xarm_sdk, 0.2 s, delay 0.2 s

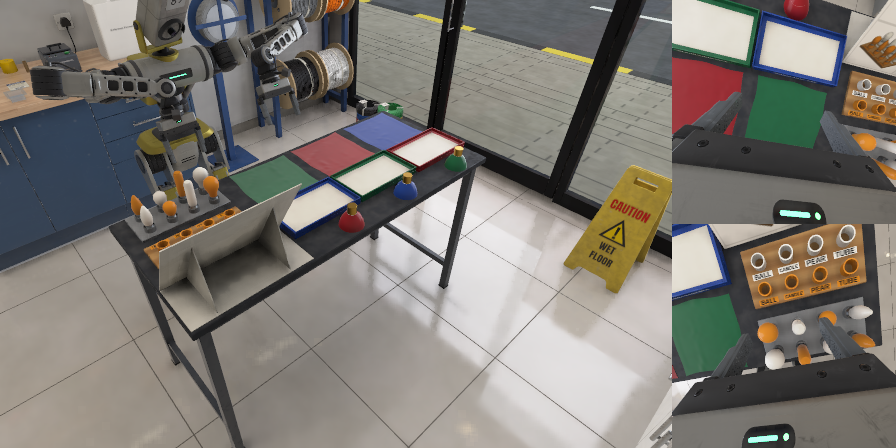R 384 -123 236, 34 0 -94, 1 -100 0, 94. L 418 229 266, 48 0 -88, 1 -100 0, 110. Base. Camera 1624 -572 967, -58 50 -64, 65 76 0
right.set_servo_cartesian([384.4, -123.3, 235.5, 179.9, -19.8, 0.3])
right.set_gripper_position(724)
left.set_servo_cartesian([418.5, 229.5, 265.5, 179.7, -28.8, 0.5])
left.set_gripper_position(850)
base.move(0.0, 0.0, 0.0)

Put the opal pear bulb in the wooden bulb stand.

right.set_servo_cartesian([333.6, -88.5, 205.2, 179.9, -6.0, 0.6])
right.set_gripper_position(664)
base.move(-0.2, 0.0, 0.0)
